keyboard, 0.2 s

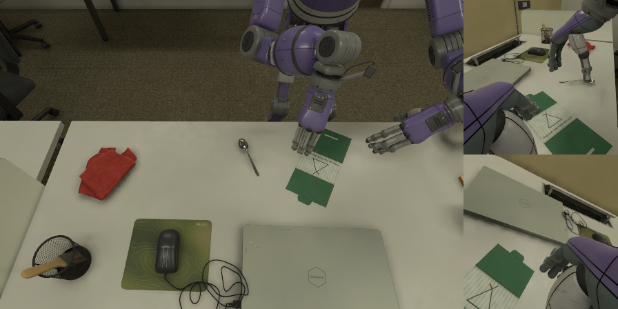R 204 583 410, 6 99 12, -41 14 -90, 89, tips 15 -5 124, 21 98 125, 4 98 125, -12 99 122. L 400 582 425, -32 86 40, 77 -2 64, 96, tips 15 12 123, 21 -106 124, 4 -106 125, -13 -107 122. Base. Camera 718, -1 86 52, 100 1 0

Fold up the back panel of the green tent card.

R> x1 B 1 17 -1.6
